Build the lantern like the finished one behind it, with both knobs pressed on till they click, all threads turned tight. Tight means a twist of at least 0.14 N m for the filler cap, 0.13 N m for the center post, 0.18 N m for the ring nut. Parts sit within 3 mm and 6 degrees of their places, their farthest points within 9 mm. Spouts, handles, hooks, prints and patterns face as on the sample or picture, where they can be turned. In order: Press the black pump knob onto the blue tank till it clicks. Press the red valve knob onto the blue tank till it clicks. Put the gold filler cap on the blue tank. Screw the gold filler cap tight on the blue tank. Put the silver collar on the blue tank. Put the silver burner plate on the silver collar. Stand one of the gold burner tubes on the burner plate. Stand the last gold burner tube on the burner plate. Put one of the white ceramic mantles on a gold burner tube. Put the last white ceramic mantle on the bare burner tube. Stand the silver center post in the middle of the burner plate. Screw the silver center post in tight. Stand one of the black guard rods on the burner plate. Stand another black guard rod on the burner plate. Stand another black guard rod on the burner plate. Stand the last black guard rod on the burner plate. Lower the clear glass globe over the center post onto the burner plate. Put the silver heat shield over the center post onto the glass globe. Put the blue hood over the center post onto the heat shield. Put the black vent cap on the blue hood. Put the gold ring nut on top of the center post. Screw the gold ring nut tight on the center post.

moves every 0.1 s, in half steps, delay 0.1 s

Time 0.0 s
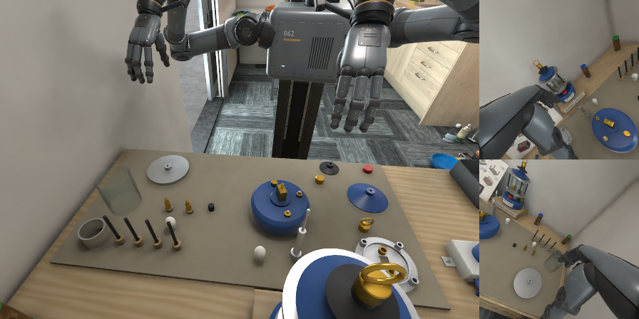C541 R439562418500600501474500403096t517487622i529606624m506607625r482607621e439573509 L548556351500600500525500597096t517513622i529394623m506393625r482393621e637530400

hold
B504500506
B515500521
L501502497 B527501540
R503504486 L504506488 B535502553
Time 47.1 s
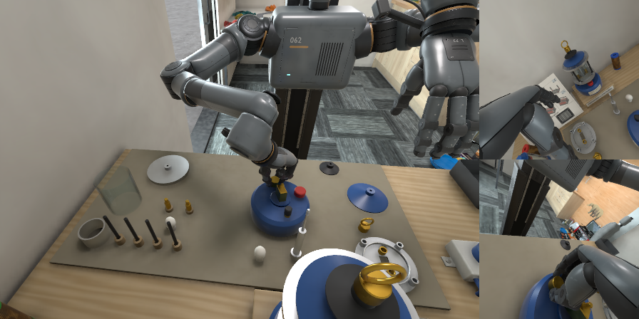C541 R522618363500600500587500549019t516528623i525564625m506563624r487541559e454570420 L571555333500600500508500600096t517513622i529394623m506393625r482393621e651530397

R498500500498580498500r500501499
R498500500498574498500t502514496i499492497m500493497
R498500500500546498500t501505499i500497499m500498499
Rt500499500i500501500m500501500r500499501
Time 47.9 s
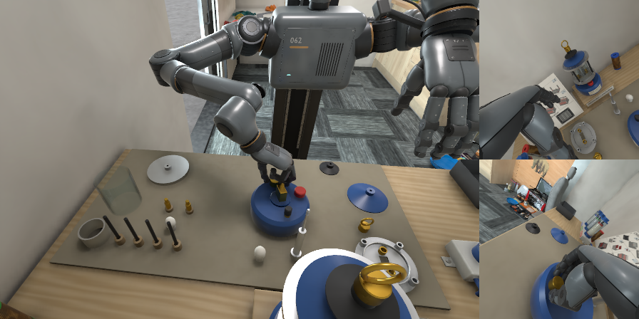C541 R522618363500600500599500485023t516526623i525566625m506565625r487541558e444566434 L571556332500600500508500600096t517513622i529394623m506393625r482393621e651530397

Rm500504500
Rt500498500i500503500m500504500r500500502
Rm500502500r500499505
Rt501501500r500499506
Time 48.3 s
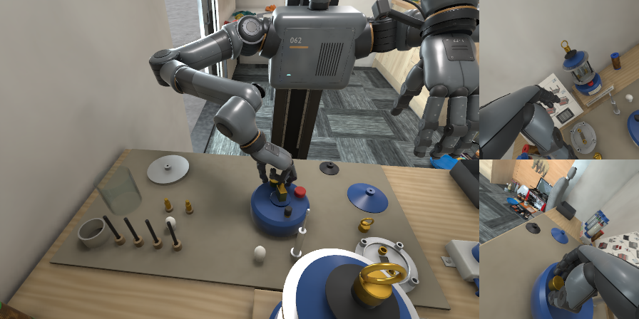C541 R522618363500600500599500485031t516522623i526570625m506569625r487541559e444566434 L571556333500600500508500600096t517513622i529394623m506393625r482393621e651530397

Rr500500506
hold
Rr500500503
hold
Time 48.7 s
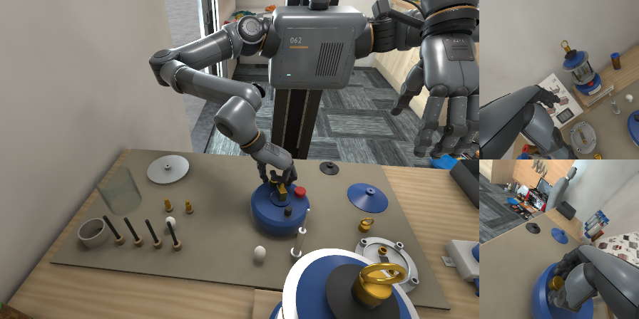C541 R522618363500600500599500485030t517523623i526570625m506570625r487540565e444566434 L571556333500600500508500600096t517513622i529394623m506393625r482393621e651530397

R500500500500494500500
R500500500500468502500
R502498500500438502500
R502498500500422500500
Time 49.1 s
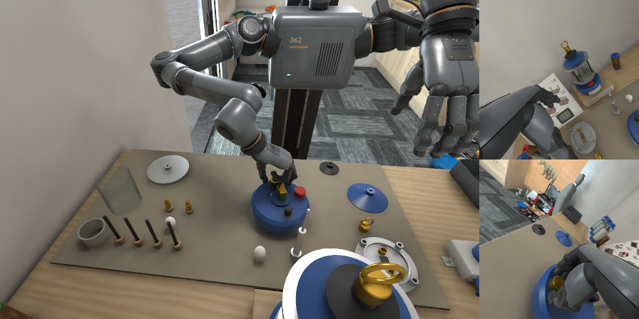C541 R522618363500600500600500502030t517523623i526570625m506570625r487540567e445567432 L571555333500600500508500600096t517513622i529394623m506393625r482393621e651530397

R502500500500420500500
R500500500500420502500
R500498500500420502500t500502500i500498500m500498500
R500498500500420502500t500504499i500497499m500498499e552494447
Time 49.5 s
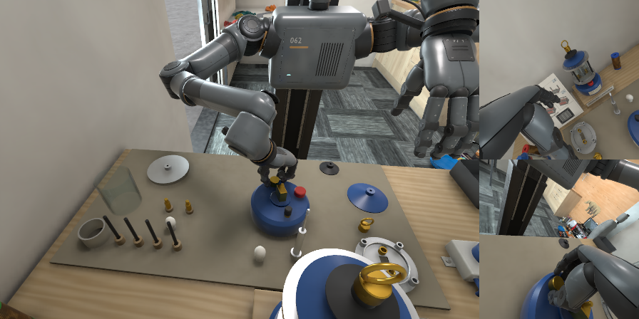C541 R522618363500600500581500558030t517523623i526570625m506570625r487540567e454570420 L571556332500600500508500600096t517513622i529394623m506393625r482393621e651530397

R502500500500426502500t500501500i500498500m500499500
R502500500500454502500t500505499i500497499m500498499r500500499
Rt501511498i500494499m500495499r500500497
Rt501518495i499491498m500491497
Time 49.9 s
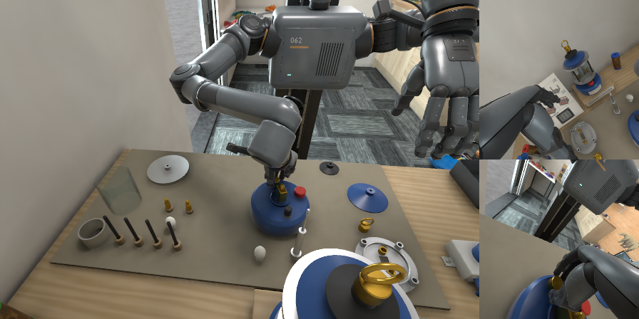C541 R522618363500600500549500587025t517526623i525567624m506568624r487540566e464570411 L571556332500600500508500600096t517513622i529394623m506393625r482393621e651530397

Rr500500497
Rt502517495i499491498m500494498r500500497
Rr500500497
Rr500500497
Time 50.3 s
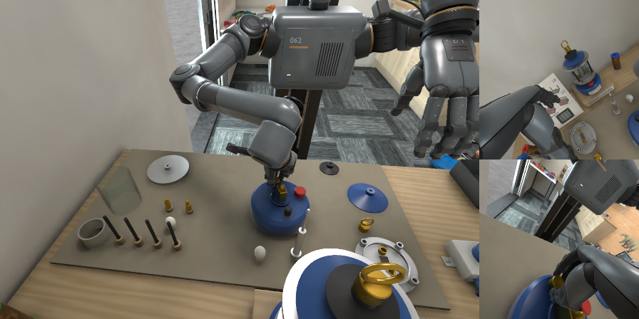C541 R522618363500600500549500587019t516529623i525565624m506563623r487540562e464570411 L571556332500600500508500600096t517513622i529394623m506393625r482393621e651530397

R500500502500506500500t503517495r500500497
R500500502500534498500
R500500502500564498500r500501498
R500500502500576500500e451500546
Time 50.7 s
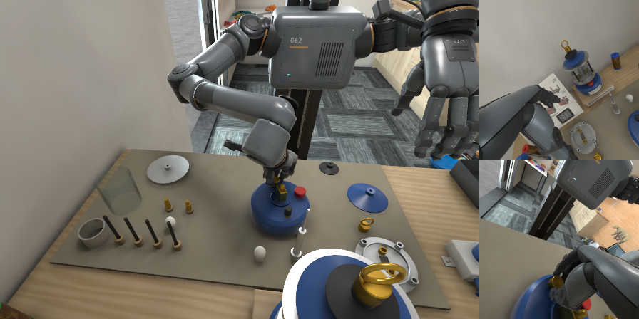C541 R522618363500600500564500577019t517529623i525565624m506563623r487540559e462570412 L571556332500600500508500600096t517513622i529394623m506393625r482393621e651530397

R500500502500580500500
R500500502500580498500r500501499
R500500502500580498500
R500500502500580498500e454482560
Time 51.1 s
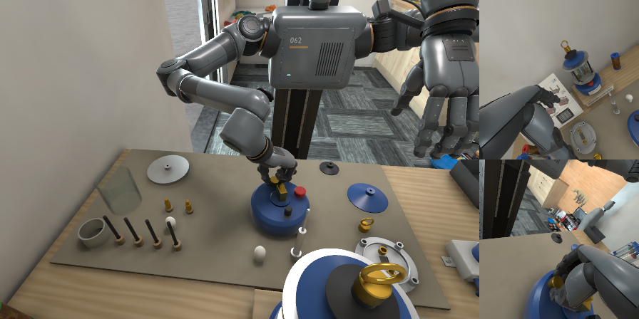C541 R522618363500600500596500528019t516529623i525565624m506563623r487541558e451570423 L571556332500600500508500600096t517513622i529394623m506393625r482393621e651530397

R500500502500574498500t502513497i499494498m500497499r500501499
R501500504500546500500t501504499i500498499m500499499r500501500
R500500502500516500500t500499500i500501500m500501500r500499500
Rt501498500i500501500r500499501
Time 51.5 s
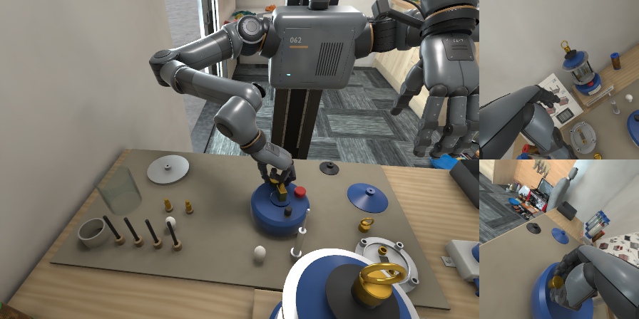C541 R522618363500600500599500486020t516528623i525565624m506564623r486543557e444566433 L571555333500600500508500600096t517513622i529394623m506393625r482393621e651530397

Rt501498500i500502500m500501500
Rt501498500i500502500m500502500
Ri500502500m500502500
Rt500499500
hold
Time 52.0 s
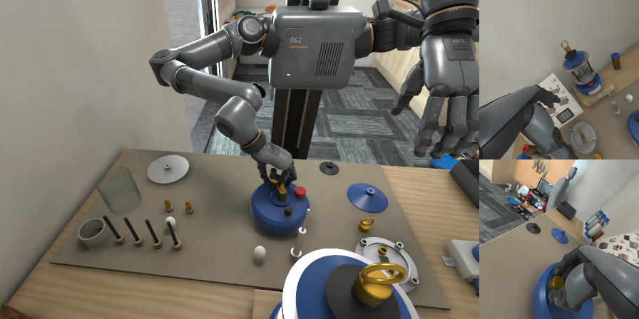C541 R522618363500600500599500486026t517525623i525568624m506566623r487541558e444566433 L571556333500600500508500600096t517513622i529394623m506393625r482393621e651530397

Ri500501500m500502500r500499504
Rt500499500m500503501r500499505
Ri500501500r500499506
Rr500500505
R500500500500496500500t500499501
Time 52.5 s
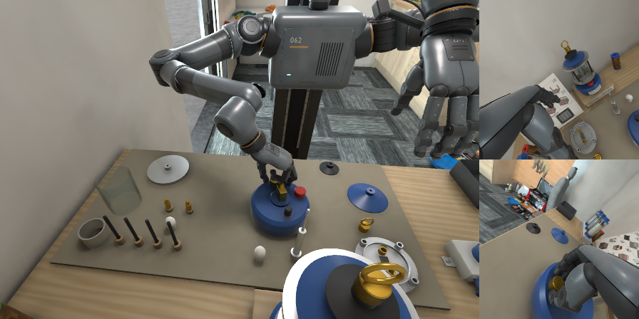C541 R522618363500600500599500486028t516524623i526569624m506569624r487540563e444566433 L571555333500600500508500600096t517513622i529394623m506393625r482393621e651530397

R500500500500468500500i500501500r500500502
R502500500498436500500
R502500500500422500500r500500501
R502498500500420502500
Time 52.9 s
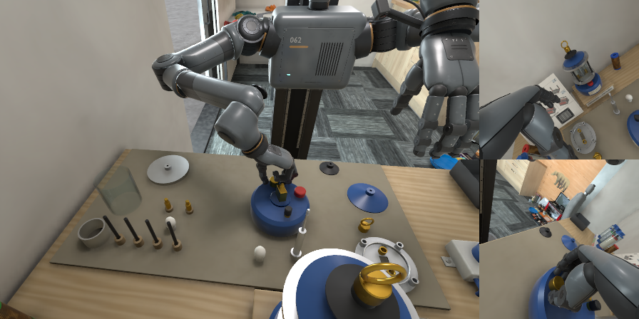C541 R522618363500600499598500517030t516523624i526570624m506569624r487540566e447568429 L571555333500600500508500600096t517513622i529394623m506393625r482393621e651530397

R502498500500422502500
R500498500500422502500t500502499i500498500m500499500e551498443
R500500502500420502500t501505499i500499500
R500500500500426502500t501510498i500497499m500496499r500500498
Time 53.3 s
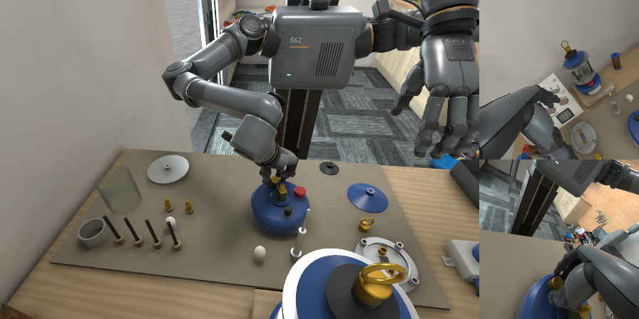C541 R522618363500600500572500569028t516525623i526569624m506569624r487540567e457570417 L571555333500600500508500600096t517513622i529394623m506393625r482393621e651530397

R500500500500454500500t500501500i500501500m500500501r500499500
R502500500500484500500t500507499i500497500m500497500r500500499
Rt501513496i500494499m500495498r500500497
R500498502t501514496r500500497
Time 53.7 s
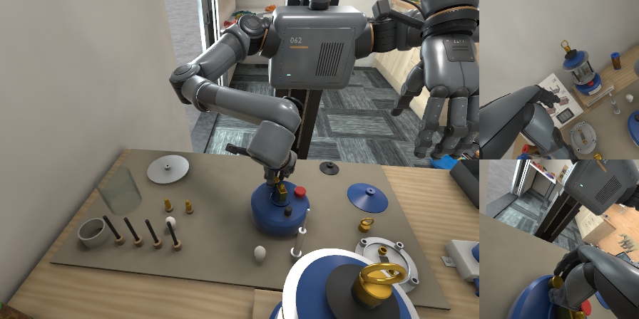C541 R522618363500600500549500587023t517527623i525568624m506567624r487540566e464570411 L571556332500600500508500600096t517513622i529394623m506393625r482393621e651530397

Rt501515496i500495499m500495498r500500497
Rt502516496i500495499r500500497
Rt502517495i499493498m500494498
R501498504500506500500t502517495i499492498r500500497
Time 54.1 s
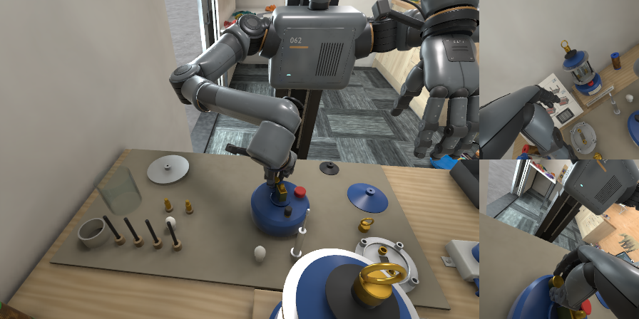C541 R522618362500600500550500587019t517529623i525566624m506564623r487540561e464570411 L571556332500600500508500600096t517513622i529394623m506393625r482393621e651530397

R503500503500534500500m500494498r500500497
R503500503498564500500t502518495e457498536
R501498504498578500500r500501498
R501498504500582498500
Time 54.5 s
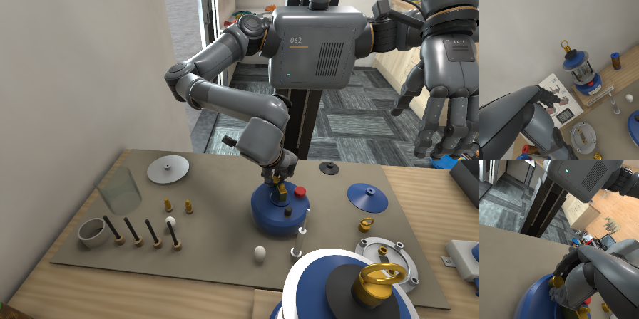C541 R522618363499600499574501568019t517529623i525565624m506564623r487540558e459570414 L571556332500600500508500600096t517513622i529394623m506393625r482393621e651530397

R502500502500582498500
R502500502500582498500r500501499
R501500504500582498500e454482560
R503500503500576498500t502513497i500494499m500496499
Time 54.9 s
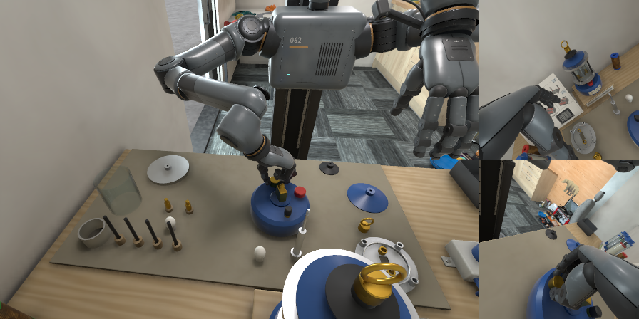C541 R521618363499600500599501514019t516529623i525565624m506564623r487542557e449569426 L571556333500600500508500600096t517513622i529394623m506393625r482393621e651530397

R502500502500546498500t501504499i500498500m500498500
R502500502500518498500t500499500i500501500m500500499r500499501
Rt500499500i500501500m500501500
Rt501499500i500502500m500502500
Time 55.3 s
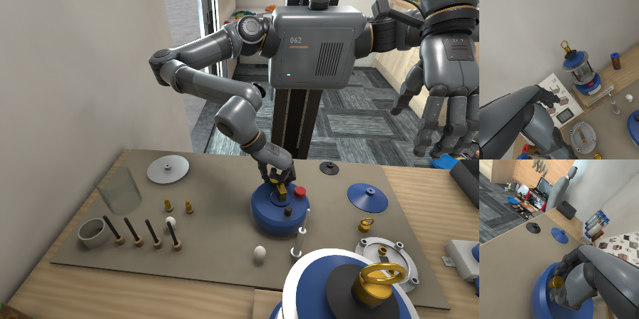C541 R522618363500600500599500485022t516527623i525566624m506565623r487541557e444566433 L571555333500600500508500600096t517513622i529394623m506393625r482393621e651530397

Rt501499500i500503500m500503500
Ri500502500
Rt500499500m500501500
Ri500499500
hold
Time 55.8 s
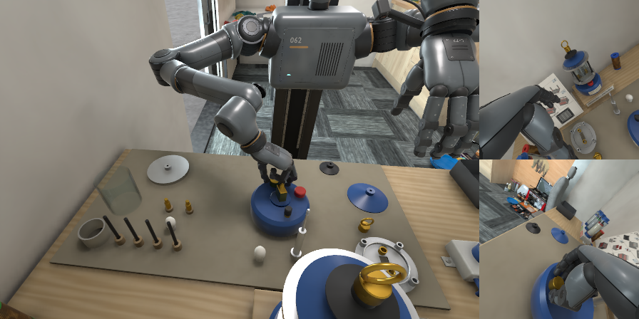C541 R522618363500600500599500485026t516525623i525568624m506567624r487541558e444566434 L571556333500600500508500600096t517513622i529394623m506393625r482393621e651530397

hold
R500498500500466500500
R500498500500434500500
R502500498500422500500t500499500i500501500m500501500r500499504
R502500498500420502500t501499500i500502500m500502501r500499506
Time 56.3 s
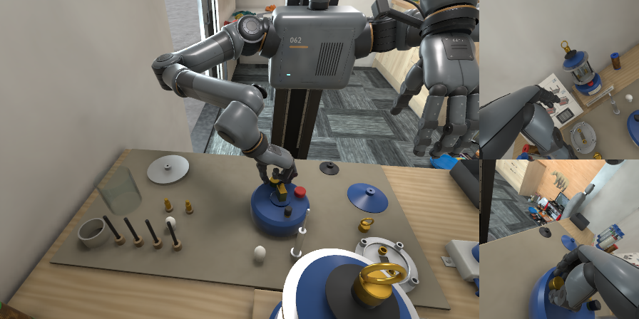C541 R522618363500600499599500516026t516525623i525567624m506567624r487541558e447568429 L571555333500600500508500600096t517513622i529394623m506393625r482393621e651530397

R502498500500418502500
R500498502500420502500t501501500r500500506e551498443
R500498502500420502500t500506499i500498500m500498500r500500503
R500500500500426502500t500501500i500499500m500499500r500500503
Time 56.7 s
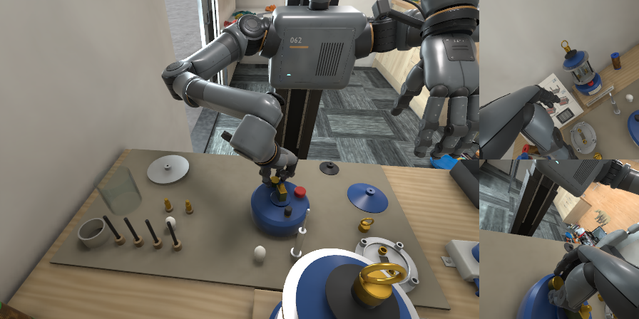C541 R522618363500600500572500569028t517525623i526569624m506569624r487540565e457570417 L571555333500600500508500600096t517513622i529394623m506393625r482393621e651530397

R502500500500454502500t500505499i500499500m500498499r500500501
R502500500500484500500t500499500m500500501
Rm500500501
Ri500499500m500498500
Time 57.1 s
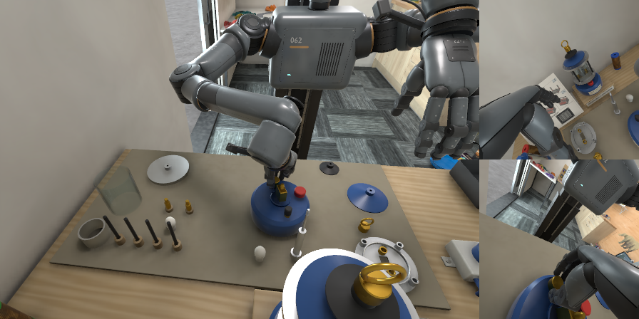C541 R522618363501600500549500587026t517526623i525568624m506568625r487540567e464569411 L571556332500600500508500600096t517513622i529394623m506393625r482393621e651530397

Ri500496500m500494499
hold
Ri500496500m500495500
Ri500501500m500498500
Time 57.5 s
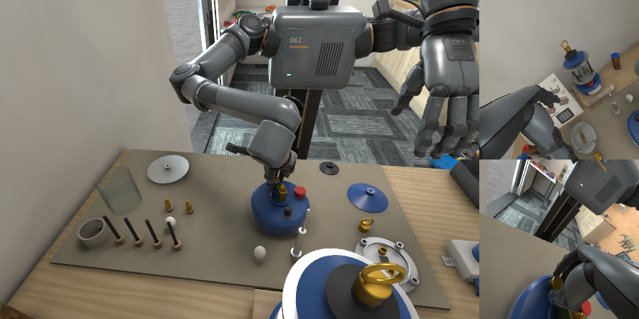C541 R522618363500600500550500587023t517525623i525565624m506563624r487540567e464570411 L571556332500600500508500600096t517513622i529394623m506393625r482393621e651530397

Rt500507499i500498499m500498499r500500499
Rt501515497i500494499m500495498r500500497
Rt501514497
Rt501513497i499493499m500493498r500500497
Rt501513497m500493497r500500497
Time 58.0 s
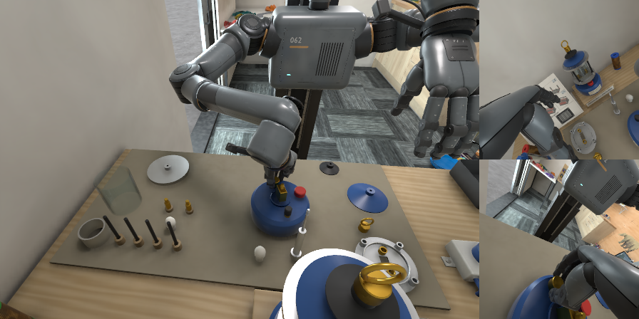C541 R522618363500600500550500587019t517528623i525564625m506562624r487540564e464570411 L571556332500600500508500600096t517513622i529394623m506393625r482393621e651530397

R500500502500506500500r500500497
R500500500500534500500t501514496m500493497r500500497
R500500500500562500500t502515496i499493498r500500497e460498534
R500500500500576500500
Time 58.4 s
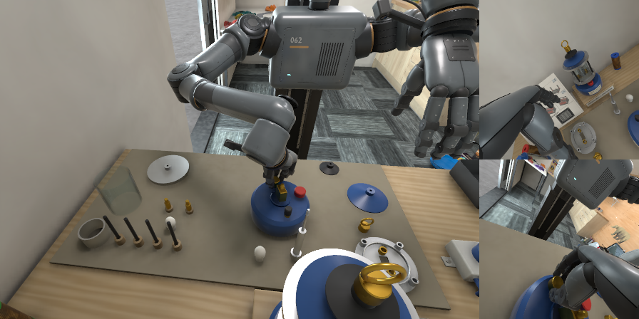C541 R522618363500600500564500577019t517527623i525564625m506562624r487540560e462570413 L571556332500600500508500600096t517513622i529394623m506393625r482393621e651530397

R498500500500578498500t502516496i499492497m500492497r500501498
R498500500500580498500t502518495i499491497m500491496
R500500502500580500500r500501499
R498500502500580500500r500501499e456482557
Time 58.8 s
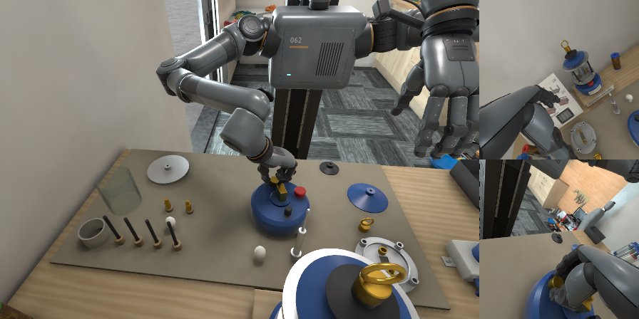C541 R522618363499600500596501528019t516528623i525564624m506562624r487541558e451569423 L571556332500600500508500600096t517513622i529394623m506393625r482393621e651530397

R498500502500574498500t502514496i499493498m500493497
R498500502500546498500t501505499i500498499m500497499
R498500502500516498500t500499500i500501500m500501500r500499501
Rt500498500i500501500
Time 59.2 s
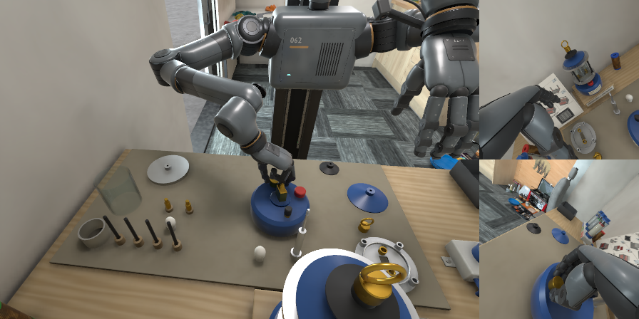C541 R522618363500600500599500486020t516527623i525565624m506563625r487542557e444566433 L571555333500600500508500600096t517513622i529394623m506393625r482393621e651530397

R500500500500500500500t501498500i500502500m500501500
Rt501498500i500502500m500502500
Rt501496500i500504500m500504500
Rt500497500i500503500
Rt500499500m500504500r500500501
